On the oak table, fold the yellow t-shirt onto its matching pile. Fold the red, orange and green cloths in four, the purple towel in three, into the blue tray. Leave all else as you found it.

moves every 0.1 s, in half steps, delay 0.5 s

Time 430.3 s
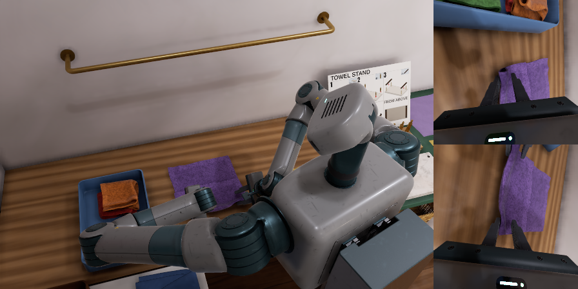C547 R518818475459583539478450584032e583728517 L470818462474586544477450584032e420743384

R500446507483500496500 L500446507483500496500e489454535
R500448507485500495500 L501446509483500496500
R500462507489500498500 L502460506
R501476502
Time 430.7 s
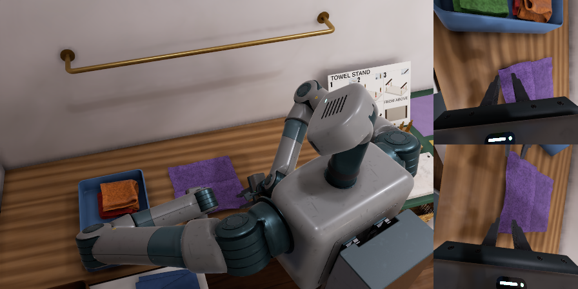C547 R520814469461585534477455586032e581726517 L471814456475588539477455586032e419740383

hold
hold
R502498499
hold
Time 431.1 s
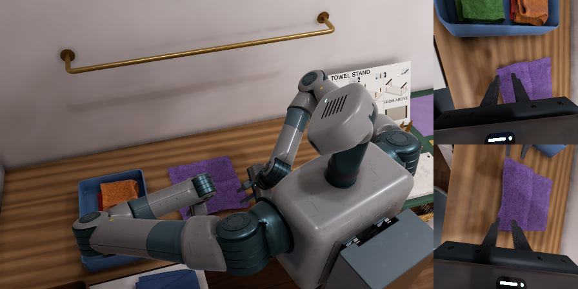C547 R520806470463589527476463590032e585717521 L471806456477592532476463590032e417734388

R500498504500500500510 L499498503499500498510
R495496529497500495500 L491496527496502498500
R488494555494502490500e524450516 L483492556494502494500
R483492577490504488500e530434517 L478490578490502492500
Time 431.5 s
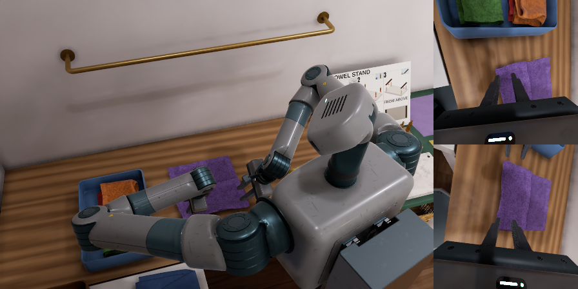C547 R520803470463590524476466591032e586714522 L471803457478593529476466591032e417732390

R480490588490504488500e527434513 L475490587489502490500
R479488591490504488500e524434511 L474488590489502490500
R478488589489502486500 L473488588489502490500
R478492589489502486500 L475490587489502490500
R478496589489502486500 L475496587488502489500
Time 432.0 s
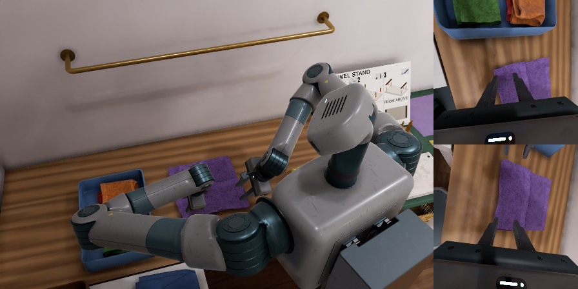C547 R519803473466591523475467591042e588711523 L470803460479594528476467591042e417730391

R478504589486502485500 L475506587488500489500
R480512588484502486500 L475514587485500488500
R479520587484502486500 L475520584484500489500
R479522587484502486500 L476520586484500489500
